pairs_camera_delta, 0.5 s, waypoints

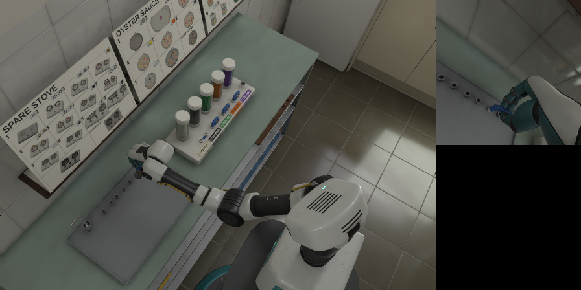R -301 81 1538, -8 50 86, -83 -51 23, 5, tips 15 35 124, 23 55 126, 6 56 125, -10 40 58, -21 39 53. Base. Camera 1485, 8 -51 -86

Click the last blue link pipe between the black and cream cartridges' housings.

position x=+118 y=-50 z=-23 rotation rx=-0.4 ry=+0.4 rz=+0.6 grip=-5 thumb thumb_x=+3 thumb_y=+24 thumb_z=-10 index index_x=-3 index_y=-15 index_z=-6 middle middle_x=-1 middle_y=-12 middle_z=-6 ring ring_x=+0 ring_y=+1 ring_z=-1 little little_x=+0 little_y=+1 little_z=-1 | base forward=+0 left=+0 turn_left=+0.0
